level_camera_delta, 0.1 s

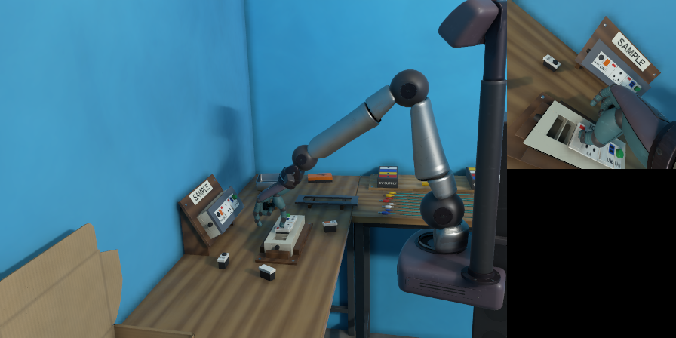R 13 587 1425, 0 100 -1, -96 0 27, 37, tips 16 10 124, 15 81 125, 6 43 74, -10 40 66, -22 40 58. Base. Camera 1465, -2 28 96, 100 7 0

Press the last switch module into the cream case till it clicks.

R502523499500500500498t499503500i500500500m500501499r500500500l501500500 B500500500
